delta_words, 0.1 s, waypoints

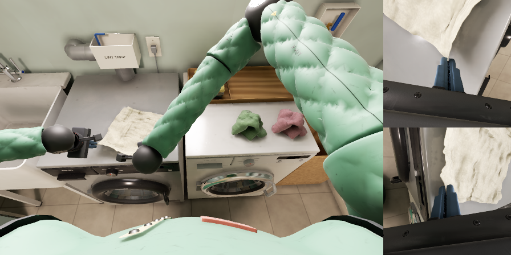R -178 677 319, -24 85 48, -23 -53 82, 2. L -409 676 360, -1 92 40, -5 40 -92, 2. Base. Head 0 56. Camera 723, 0 83 55, 100 0 0

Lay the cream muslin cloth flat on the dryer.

R right 2 up 11 away 8 tipnear 8 cw 3 tipright 1 close 1 L right 3 up 12 away 10 tipnear 7 cw 1 tipleft 1 close 2 B500500500 E500499
